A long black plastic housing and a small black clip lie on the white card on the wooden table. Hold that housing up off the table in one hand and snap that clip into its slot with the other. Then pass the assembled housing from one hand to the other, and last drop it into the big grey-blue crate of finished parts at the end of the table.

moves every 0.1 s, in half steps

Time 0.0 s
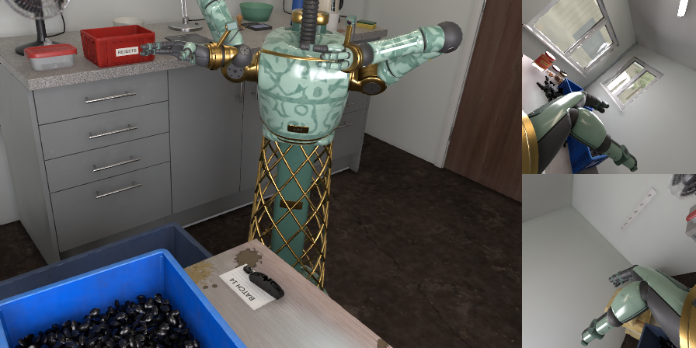C528 R450572523453493412412500548081t513490603i518589604m503590605e467545583 L531563506407486467466500594080t513510603i518411604m503411605e614561554

R501500502 L501500502
R501504502 L501504502
R502514504e500516496 L501514502e499516498
R500528504e499532498 L502528504e499532498
R499542503e500540496 L500542504e498542496
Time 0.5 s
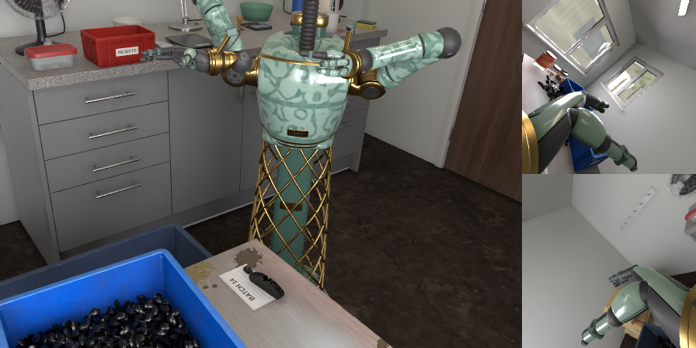C528 R450576523453493412412500548081t513490603i518589604m503590605e466548582 L531567506407486467466500594080t513510603i518411604m503411605e615564553

R501552502e502542487 L499550503e498546492
R501548502e501542490 L501548502e497544495
R501540502e501540497 L501540502e499540498
R499540503e501540497 L500540504e499542498
R500540504e501542497 L500540504e499542498
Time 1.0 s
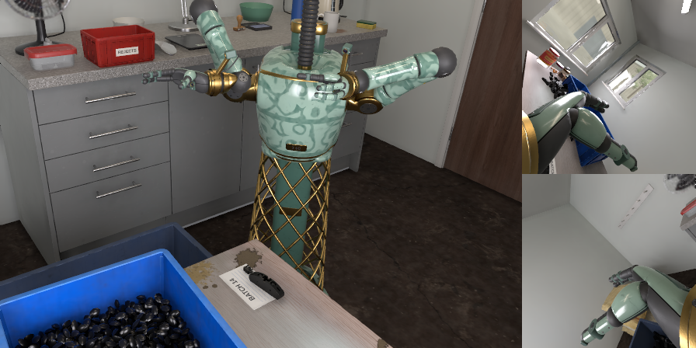C528 R450589523453493412412500548081t513490603i518589604m503590605e467559581 L531580506407486467466500594080t513510603i518411604m503411605e614575553

R502538504e499542498 L501538502e499542498
R501538502e501542497 L501538502e499542498
R501540502e500542496 L501542502e499542498
R501540502e500542496 L501542502e499542498
R501536502e500540500 L499536503e500540500
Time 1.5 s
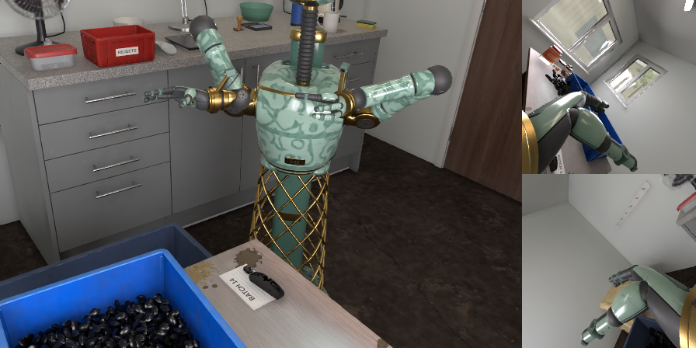C528 R451600523453493412412500548081t513490603i518589604m503590605e467571581 L531591506407486467466500594080t513510603i518411604m503411605e614587553

R499526503e500538509 L499526503e500536504
R499514503e500524504 L502512504e500522504
hold
R502500504
hold
